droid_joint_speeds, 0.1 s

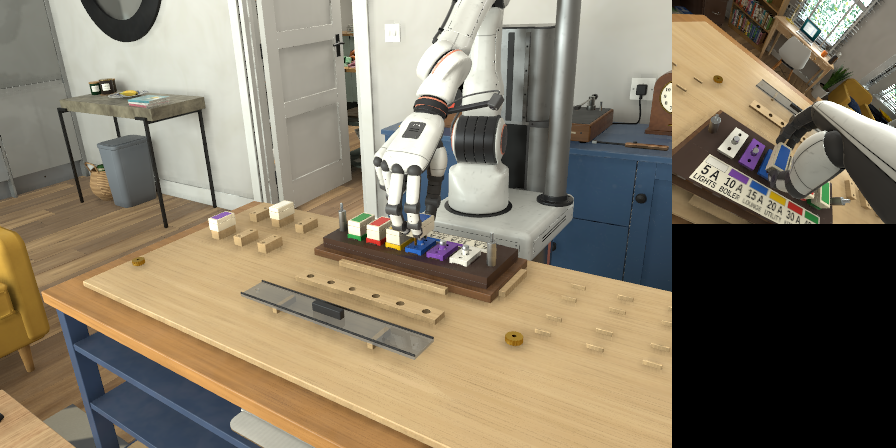R joints -13 -18 133 -24 35 14, 500 92 950, 0 0 -100, 100 1 0, 48, tips 22 31 177, 34 100 178, 9 101 177, -15 61 79, -31 60 72. Torso joints 407. Base. Camera 1372 619 1358, -71 -60 -37, -62 78 -7

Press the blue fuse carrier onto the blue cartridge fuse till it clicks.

[0.00, 0.02, 0.05, -0.01, -0.09, 0.06, 0.76, 0.000, 0.000, 0.000, 0.000, 0.000, 0.000, 0.000, 0.000, 0.000, 0.000, 0.000, 0.000, 0.000, 0.000, 0.000, 0.000, 0.000, 0.000, 0.00]
